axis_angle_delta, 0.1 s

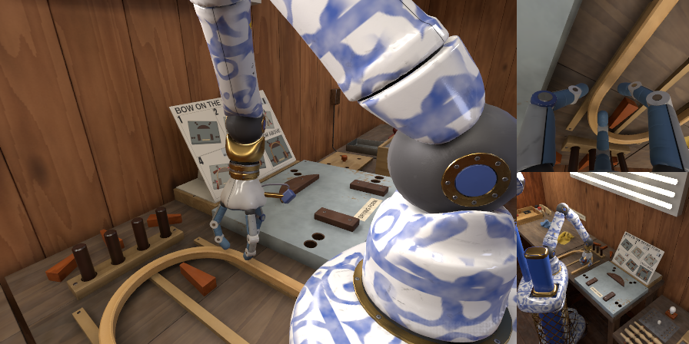R 255 -268 57, 12 11 -99, 72 67 16, 50, tips 0 -33 146, 29 17 147, -29 16 146. Base. Camera 283 223 414, -13 -92 -37, -98 17 -6

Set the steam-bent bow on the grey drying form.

position: 0.1 0.5 -1.6; rotation: 0.69 -0.72 -0.03 0.7; gripper: 5.0; thumb: 0.0 0.0 0.0; index: 0.0 0.0 0.0; middle: 0.0 0.0 0.0
base: 0.0 0.0 0.0
